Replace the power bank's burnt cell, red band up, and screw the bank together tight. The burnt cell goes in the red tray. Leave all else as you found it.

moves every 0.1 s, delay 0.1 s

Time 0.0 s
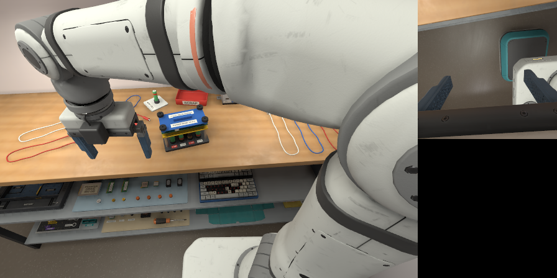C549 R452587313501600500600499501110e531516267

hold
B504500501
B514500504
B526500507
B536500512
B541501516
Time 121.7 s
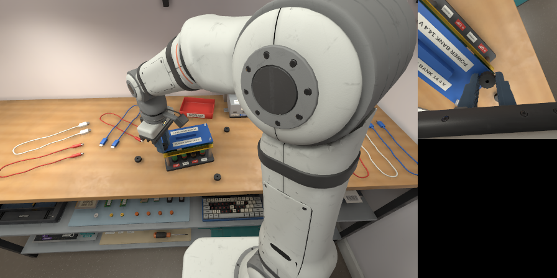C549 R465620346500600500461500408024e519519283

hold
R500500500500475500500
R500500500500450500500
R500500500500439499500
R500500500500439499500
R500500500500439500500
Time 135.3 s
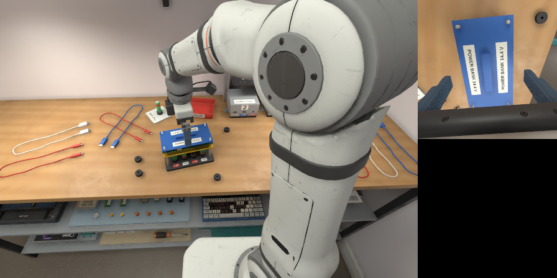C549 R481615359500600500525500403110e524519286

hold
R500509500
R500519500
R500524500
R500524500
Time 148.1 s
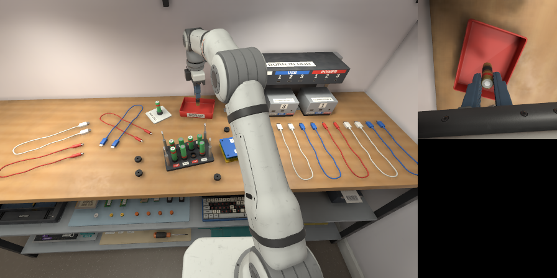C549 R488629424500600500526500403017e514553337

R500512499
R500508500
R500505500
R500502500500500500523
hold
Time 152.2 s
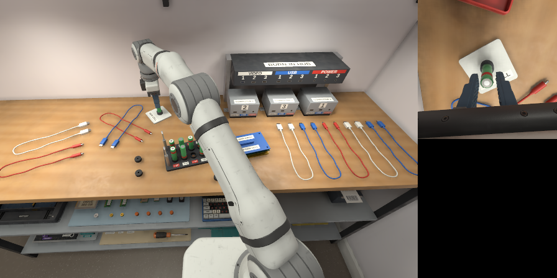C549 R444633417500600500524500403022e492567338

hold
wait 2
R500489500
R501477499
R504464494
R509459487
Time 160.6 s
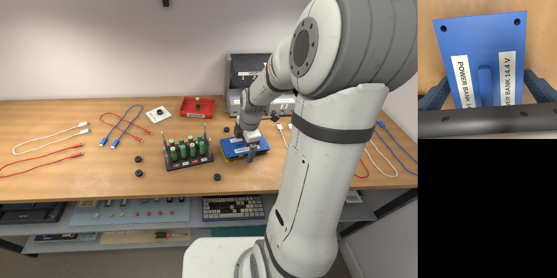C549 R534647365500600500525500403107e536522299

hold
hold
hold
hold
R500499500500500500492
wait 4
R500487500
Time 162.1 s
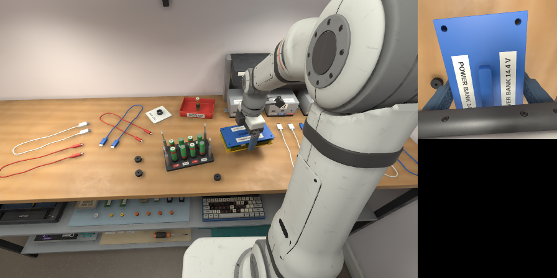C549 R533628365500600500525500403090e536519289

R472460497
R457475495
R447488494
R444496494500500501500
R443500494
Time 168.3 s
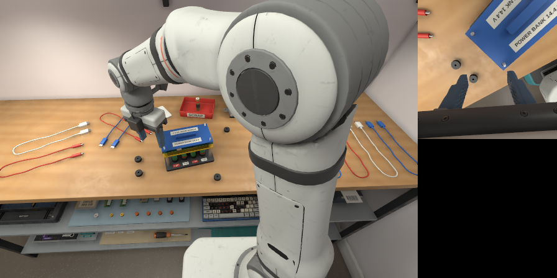C549 R455614345500600500593500464055e517520284

R463519481500453500500
R473532486500453500500
R485542492500456500500
R495546497500462500500
R499539500500471501500
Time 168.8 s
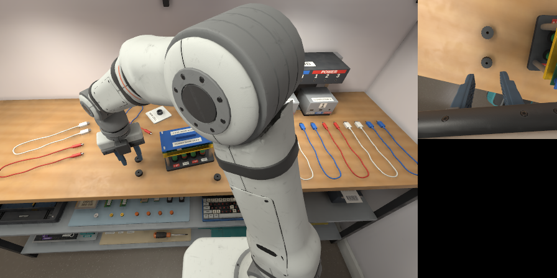C549 R440629337500600501589499545038e505524287

R500528500500480500500
R500514500500490500500
hold
hold
hold
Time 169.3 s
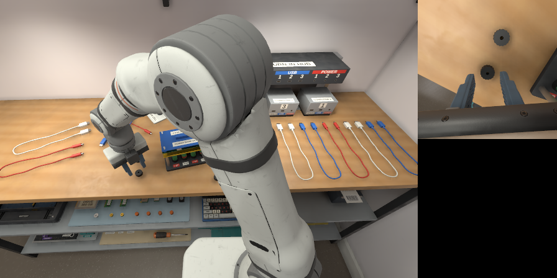C549 R440639337500600500576500565038e500527291

R501507500500500500500
R501515500
R500518500
R500515500
R500509500
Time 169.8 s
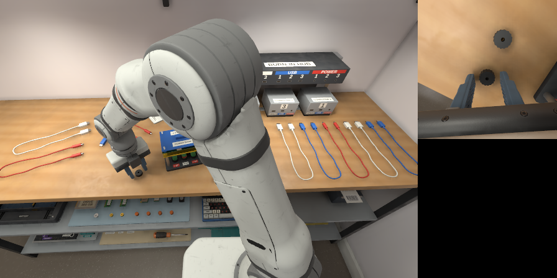C549 R440645337500600500576500565038e498528292

hold
hold
R501500500500500500481
hold
hold
hold
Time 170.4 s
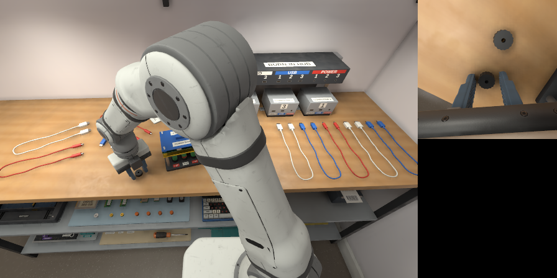C549 R440646338500600500576500565031e497529293

hold
hold
R500499499500500500496
hold
R500500500
hold
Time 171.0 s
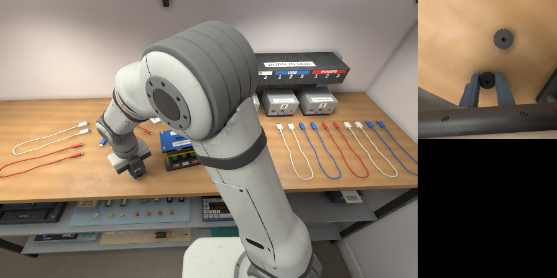C549 R440646337500600500576500565023e498529293

hold
R500487500500495500500
R500474500500488500500
R500460499500475500500
R500453500500463500500
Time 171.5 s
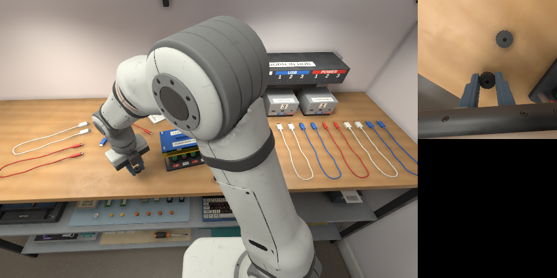C549 R440639338500600500567500574023e500527292

R502451500500455500500
R505455501500451500500
R510465502500449499500
R514476503501448499500
R518486504501447500500
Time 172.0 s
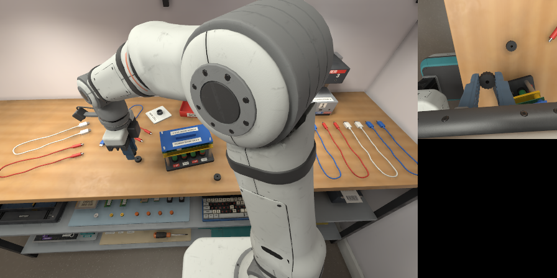C549 R443617338500600500488500599023e509522285

R520491505500447500500
R522495505500448499500
R522497505501448499500
R523499505501447499500
R523500506501447500500
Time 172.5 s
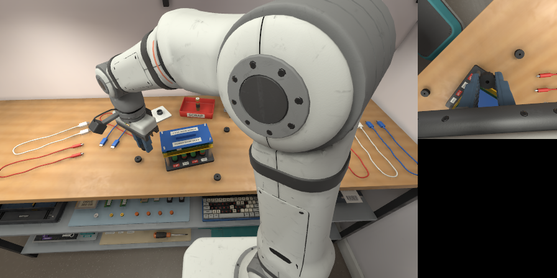C549 R455613341500600500408500538023e518519281

R523501506500448500500
R522500505500450499500
R518500503501459499500
R513500502501470500500
R507500501500484500500
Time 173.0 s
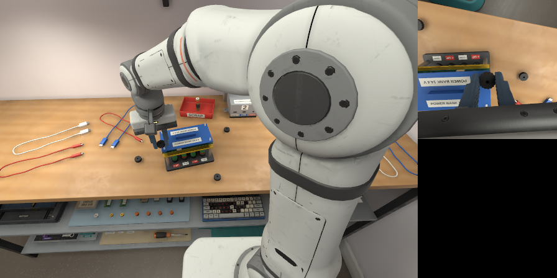C549 R465614343500600501406500465023e522518279

R502500501
hold
R500500500500500500500
hold
R499500501
R497503505
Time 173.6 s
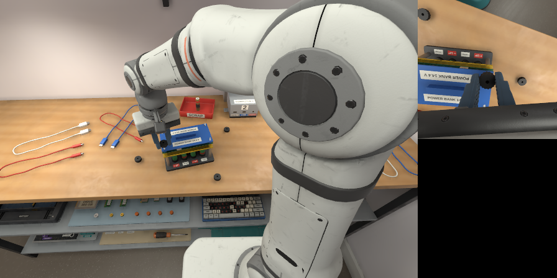C549 R466614343500600500410500457023e523518279

R496506508
R497507507
R499507503
R500507500
R500507499
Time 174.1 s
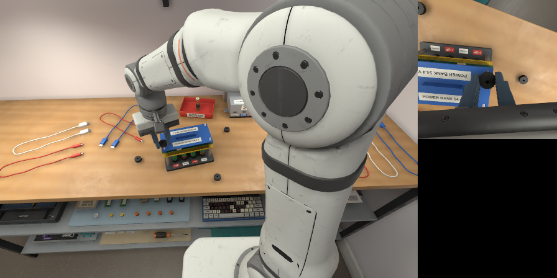C549 R465617346500600500410500457023e520519282

R500507500
R500506500
R500504500
hold
R500500500
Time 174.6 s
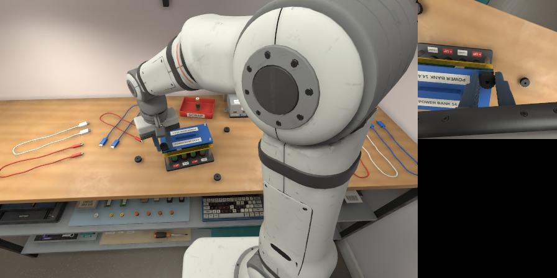C549 R465620346500600500410500457023e520519283

hold
R500500500500504500500
R500500500500524500500
R500500500500547500500
R500500500500559500500
R500500500500561501500
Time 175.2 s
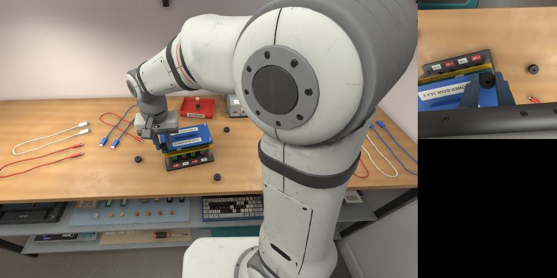C549 R465620346500600500400500501023e520519283

R500501500500561501500
R500501500499561501500
R500501500499562501500
R500501500500562501500
R500501500500561501500
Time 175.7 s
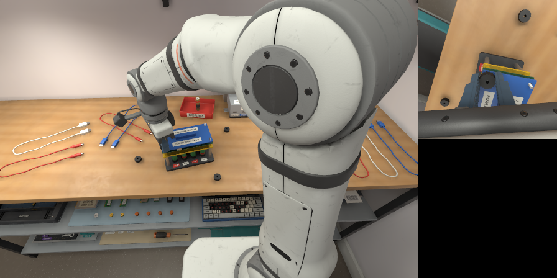C549 R465620346500600500457500590023e520519283

R500501500499561501500
R500501500499562501500
R500501500499562500500
R500501500499561500500
R500501500500561501500
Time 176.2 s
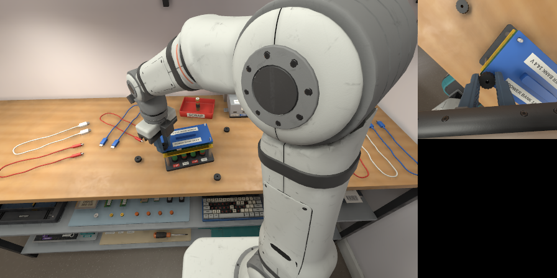C549 R465620346500600500562500578023e520519283

R500501500500562501500
R500501500499562501500
R500501500499561501500
R500501500500561501500
R500501501500562501500
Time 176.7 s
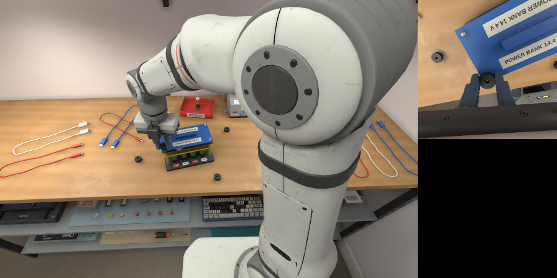C549 R465620345500600500598500478023e520519283

R500501500500562501500
R500501500500561501500
R500501500500561501500
R500501500500562501500
R500501500500558501510
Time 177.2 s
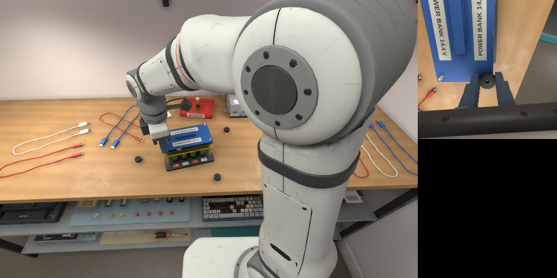C549 R465620346500600500523500403023e519519283

R500500500500535501500
R500499500500507500500
R500499500500476500500
R500499500500453500500
R500500500500441500500
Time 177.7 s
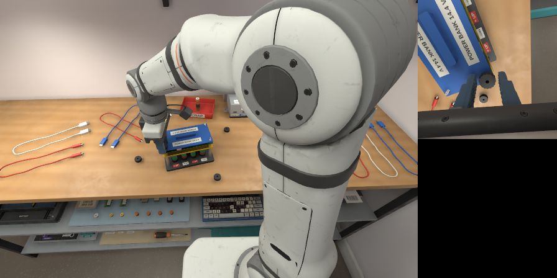C549 R465620346500600500505500400033e519519283

R500500500500439500500
R500500500500439500500
R500500500501439500500
R500499500501439500500
R500499500500439499500
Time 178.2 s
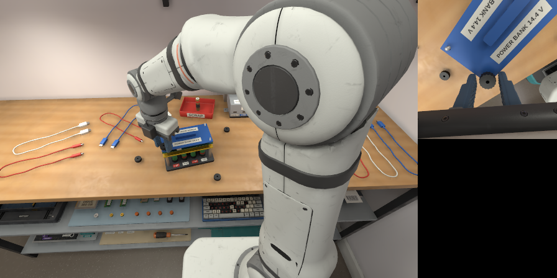C549 R465620345499600500595501470033e520519283

R500500500500440499500
R500501500500440499500
R500500500501439500500
R500499500500439500500
R500500500500439500500
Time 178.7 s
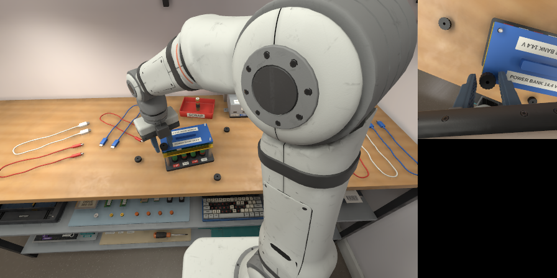C549 R465620346500600500577500564033e520519283

R500500500501439499500
R501500500501439499500
R500499500500439500500
R500500500500440500500
R500500500500440500500
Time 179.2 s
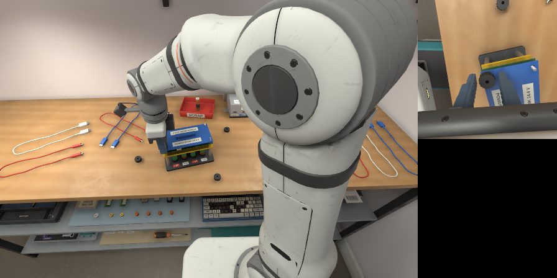C549 R465620346500600500467500594033e520519283

R500500500501439499500
R500500500501439499500
R500500500500439500500
R500500500500439500500
R500500500500439500500
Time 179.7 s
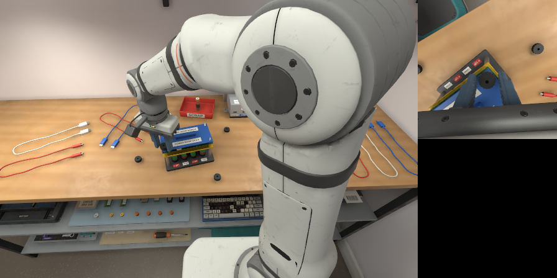C549 R465620346500600500401500512033e519519283

R500500499501443500486
R500499500501463500500
R500499500500484500500
hold
R500500500500499500500
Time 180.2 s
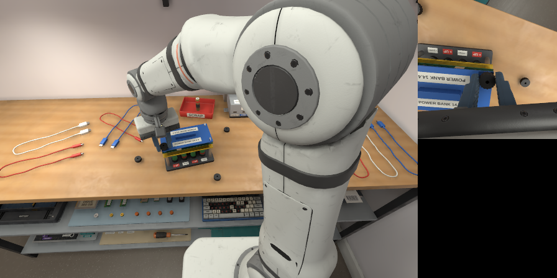C549 R465620345500600500410500457024e520519283

R500500500500500500494
hold
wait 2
R500500500500525500500
R500500501500550500500
R500500501500560500500
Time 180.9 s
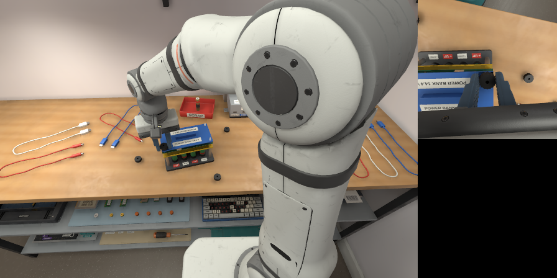C549 R465620346500600500402500479024e520519283

R500500501500561500500
R500500501500561501500
R500500501500561501500
R500500501500562501500
R500500501500562501500
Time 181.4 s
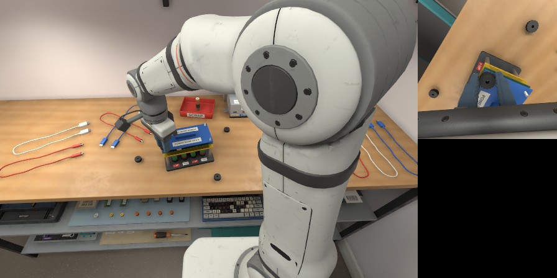C549 R465620346500600500438500578024e519519283

R500500501500561501500
R500500501500561501500
R500500501500562500500
R500500501499562500500
R500500500499561501500
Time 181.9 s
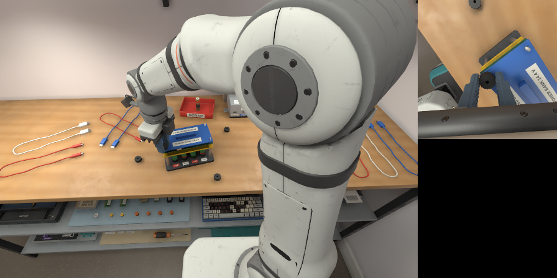C549 R465620346500600500544500590024e519519283

R500500500500561501500
R500500500500562501500
R500500500500562501500
R500500500500561501500
R500500500500561501500
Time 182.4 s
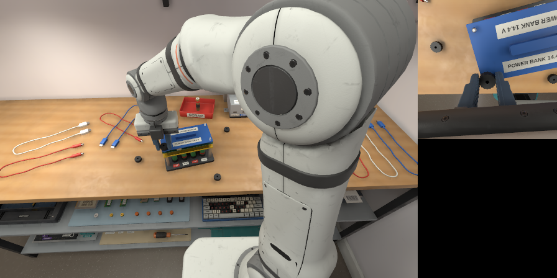C549 R465620346500600500600500500024e519519283

R500500500500562501500
R499500500500562501500
R499500500500561501500
R499500500500561501500
R499500501500562501500
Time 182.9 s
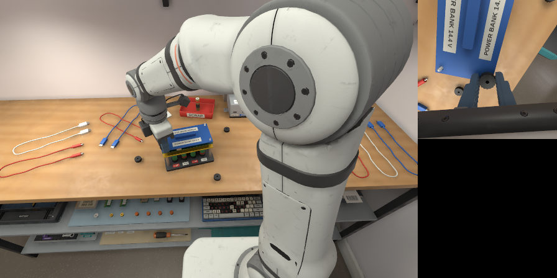C549 R465620346501600500534500406024e519520283

R499500501500557501510
R499500501500535501509
R499500501500508501500
R500500500500476501500
R501499499501452500500
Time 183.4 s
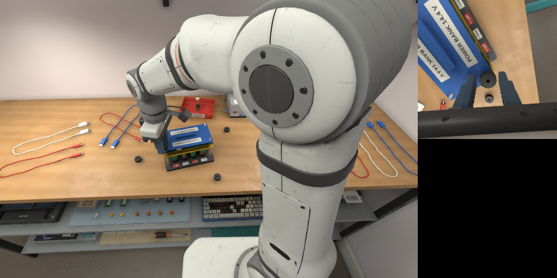C549 R465620346500600500487500401033e519520283

R501499499501441500500
R500500500500439500500
R500500501500439499500
R500500500501439499500
R500500499500439500500
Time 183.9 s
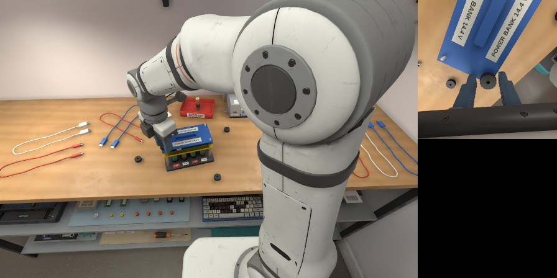C549 R465620346500600500580500441033e519519283

R500500500500439500500
R500500501500440500500
R500499500501440499500
R500499500501439499500
R500500500500439500500
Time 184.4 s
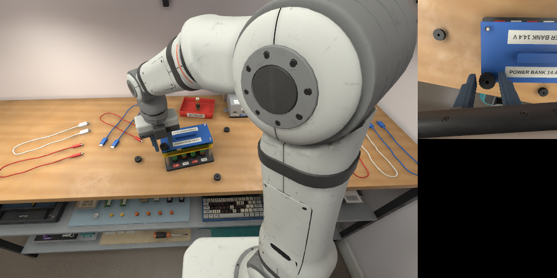C549 R465620346500600501589500545033e519519283

R500500500500439500500
R500500500500439499500
R500500499501439499500
R500500500500439500500
R500500500500439500500
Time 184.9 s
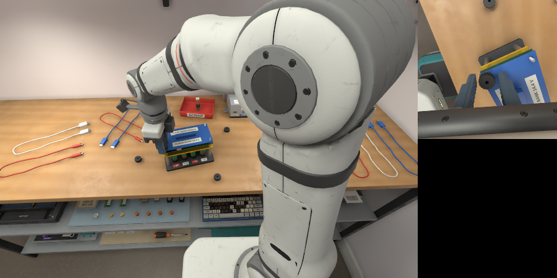C549 R465620346500600500499500600033e519519283

R500500500501440500500
R500500500501440499500
R500499500501439499500
R500500500500439500500
R500500500500439500500
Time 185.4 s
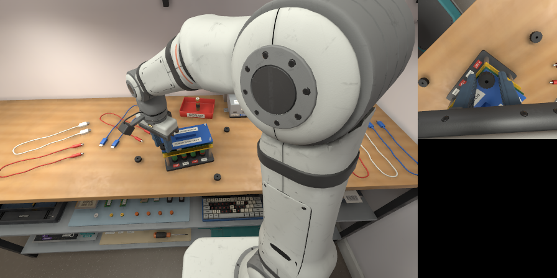C549 R465620346500600500406500533033e520519283

R500500500500439500500
R500500500500443500486
R500500500500463500500
R500499500501484500500
hold
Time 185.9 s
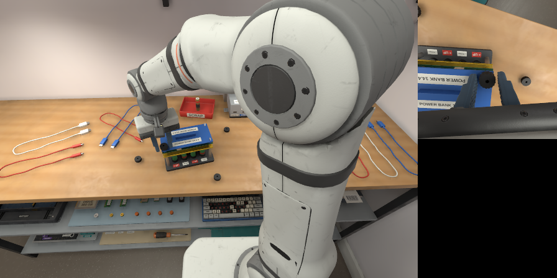C549 R465620346500600500410500457025e519519283

R500500500500499500500
hold
R500500500500500500494
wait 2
R500500500500525500500
R500500500500550500500
R500500499500561500500
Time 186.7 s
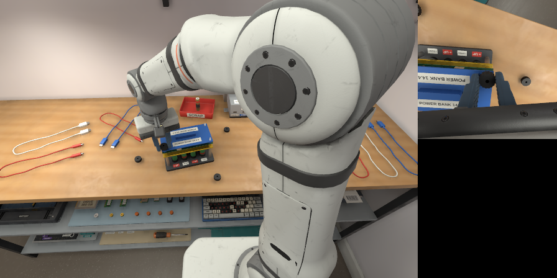C549 R465620346500600500405500468024e519519283

R500500499500561501500
R499500499499561501500
R499500499499561501500
R499500500499562501500
R499500500500562501500
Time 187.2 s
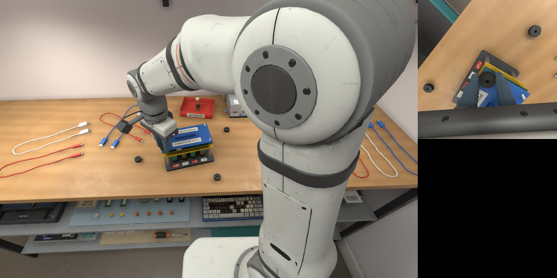C549 R465620346500600500438500578024e519519283

R499500500500561501500
R499500500500561501500
R498500500500562501500
R498500501500562501500
R499500501500561501500
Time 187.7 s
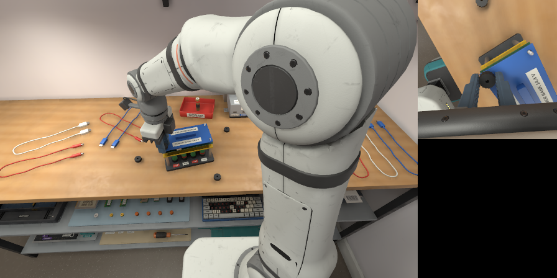C549 R465620345500600500533500594024e519519283

R499500501500561501500
R499500501500562501500
R499500501500562501500
R499500502500561501500
R499500502500561501500
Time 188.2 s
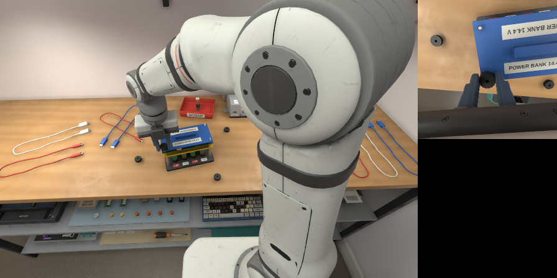C549 R465620345501600500599499511024e519519283

R500500502500561501500
R500500502500562501500
R500500501500562501500
R500500501501561501500
R500500501501561501500
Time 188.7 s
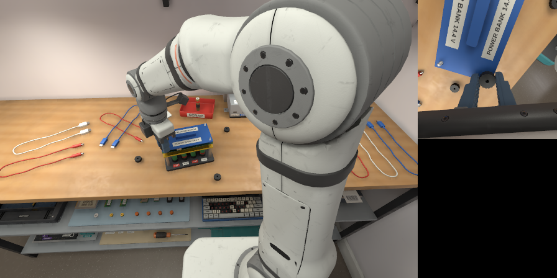C549 R465620345500600499553499415024e519520283

R501500501500557501510
R501500501500536500509
R501500500500508500500
R500500500501476500500
R500499500501452500500
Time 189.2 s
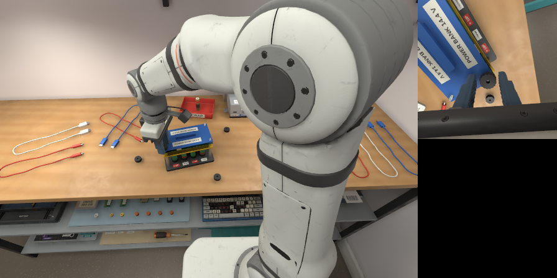C549 R465620346500600500483500402033e519520283

R500499500500441500500
R500500500500439499500
R500500500500439499500
R499500500500439500500
R500500500500439500500
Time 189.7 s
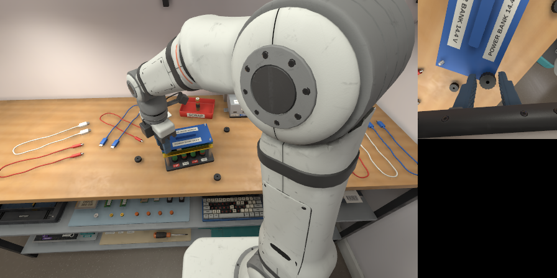C549 R465620346500600500580500441033e519520283

R500500500501439500500
R500500500501439500500
R500500500500440499500
R500500500500440499500
R500500500500439500500
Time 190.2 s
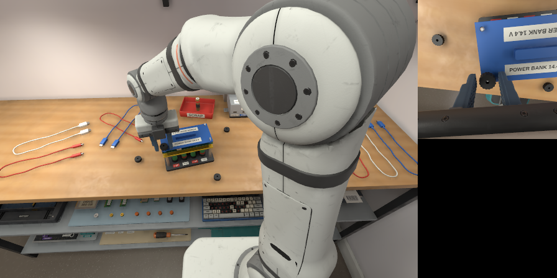C549 R465620346500600500594500535033e519520283

R500499500500439500500
R500499500501439500500
R500500500501439499500
R501500499501439499500
R500500500500439500500
